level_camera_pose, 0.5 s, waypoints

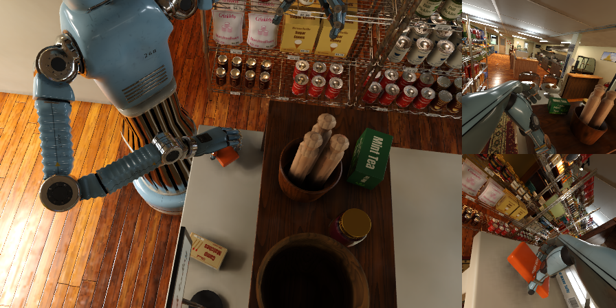R -27 1102 506, 16 97 -16, 81 -4 59, 63, tips 16 51 128, 24 130 128, 7 130 128, -11 126 122, -27 128 106. L 172 646 609, -23 66 -72, -96 -3 27, 108, tips 16 -23 126, 25 -155 127, 6 -155 127, -11 -156 122, -28 -156 103. Camera 1157, 0 91 41, 100 0 0
R493776376516597484581496559063t500500500i500500500m500500500r500500500l500500500 L543661402477566428404497527108t500500500i500500500m500500500r500500500l500500500

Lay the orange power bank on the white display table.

R492783380517597485578496562048t501519499i499485499m500489499r500496500 L543661402477566428404497528108
